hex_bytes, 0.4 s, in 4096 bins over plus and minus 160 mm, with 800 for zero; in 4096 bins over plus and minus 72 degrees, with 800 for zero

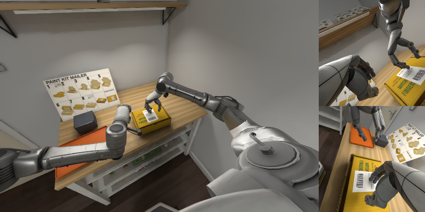R -30 546 547, 19 98 -5, -98 19 5, 43, tips 14 23 134, 25 80 136, 7 84 137, -11 79 132. L -178 489 452, -9 82 57, 10 57 -81, 30, tips 15 -27 134, 25 -74 135, 6 -73 135, -11 -74 131. Base. Camera 1457, 0 68 74, 100 0 0

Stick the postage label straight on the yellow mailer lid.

94776A8A68008008009D88008008008008008008007ED7FA8008008005FC7747DB79587988DB61800800800800800800800800800800800800800800800
